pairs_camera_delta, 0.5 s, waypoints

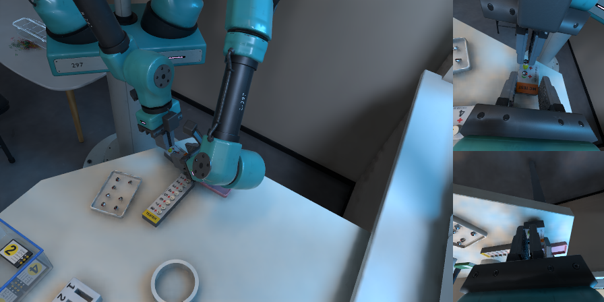R -153 -24 845, 5 76 64, 61 -54 59, 8. L -104 11 839, -71 -14 69, 65 -51 56, 39. Camera 684, 13 -65 -75

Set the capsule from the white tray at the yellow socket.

R: position x=+1 y=+0 z=+0 rotation rx=+1.8 ry=-0.2 rz=+3.1 grip=-8 | L: position x=+0 y=+0 z=-1 grip=-5
